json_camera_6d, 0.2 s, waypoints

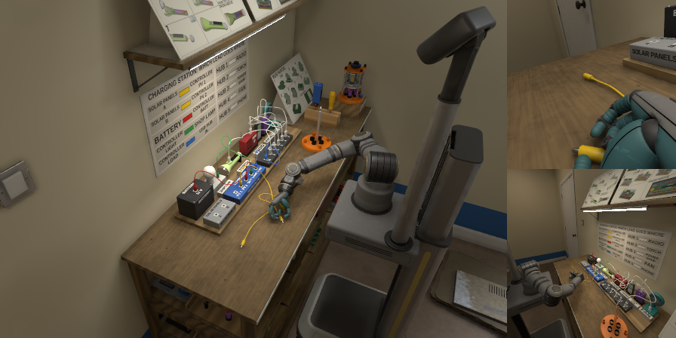R 111 199 1392, 24 93 -28, -96 17 -23, 13, tips 14 21 90, 14 57 91, 5 37 63. Base. Camera 1002, 0 -80 -60
{"arm": {"position": [0.111, 0.199, 1.392], "rotation": [0.167, -0.328, -0.930, -0.957, 0.174, -0.233], "gripper": 0.013, "thumb": [0.014, 0.021, 0.090], "index": [0.014, 0.057, 0.091], "middle": [0.005, 0.037, 0.063]}, "base": [0.000, 0.000, 0.000]}

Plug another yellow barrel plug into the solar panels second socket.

{"arm": {"position": [0.111, 0.201, 1.394], "rotation": [0.167, -0.328, -0.930, -0.957, 0.174, -0.233], "gripper": 0.013, "thumb": [0.014, 0.022, 0.090], "index": [0.014, 0.057, 0.091], "middle": [0.005, 0.037, 0.063]}, "base": [0.000, 0.000, 0.000]}
